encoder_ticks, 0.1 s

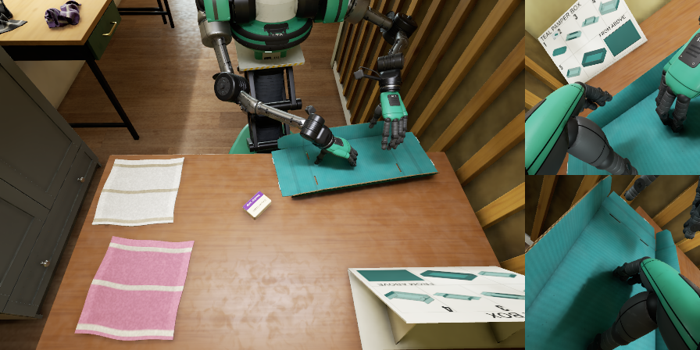R joints 63 -2 -50 59 66 -71 -46, 542 132 14, 2 4 -100, 6 100 4, 96, tips 15 -13 123, 21 106 124, 4 106 125, -13 107 122, -28 104 102. L joints 34 67 -26 121 44 -60 41, 536 265 114, 21 -7 -97, -97 6 -22, 96, tips 15 12 123, 21 -106 124, 4 -106 125, -12 -107 122, -28 -104 102. Torso joints 229. Base. Camera 1051 -212 774, -54 9 -84, 17 99 0
2763,2029,1475,2720,2795,1244,1521,96,15,-13,123,21,106,124,4,106,125,-13,107,122,-28,104,102,2432,2805,1748,3423,2552,1363,2517,96,15,12,123,21,-106,124,4,-106,125,-12,-107,122,-28,-104,102,229,0,0,2048

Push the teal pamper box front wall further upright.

2747,2025,1478,2689,2804,1264,1487,89,16,9,128,21,106,124,4,98,128,-13,107,122,-28,104,102,2329,2883,1787,3519,2476,1410,2627,96,15,12,123,21,-106,124,4,-107,125,-12,-107,122,-28,-104,102,228,0,0,2048
